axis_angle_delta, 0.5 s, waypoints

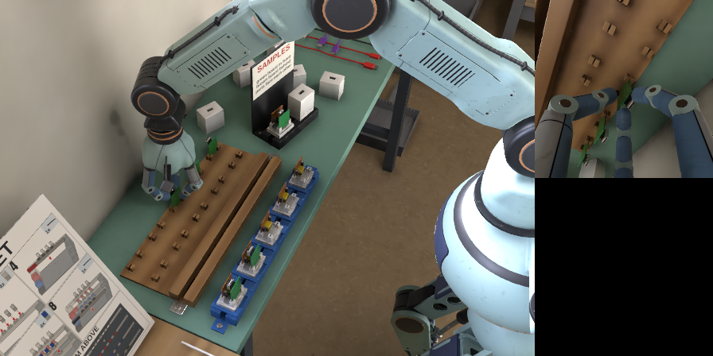R 568 62 52, 0 0 -100, 98 -21 0, 20, tips 0 -18 146, 16 10 146, -16 9 147. Base. Camera 215 805 1031, 15 -63 -76, -97 -23 0

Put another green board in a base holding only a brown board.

position: 0.0 0.0 -0.3; rotation: 0.98 0.18 -0.01 0.5; gripper: 1.1; thumb: 0.0 1.0 0.0; index: -0.2 -0.1 0.0; middle: 0.2 -0.1 0.0
base: -0.1 0.0 0.0
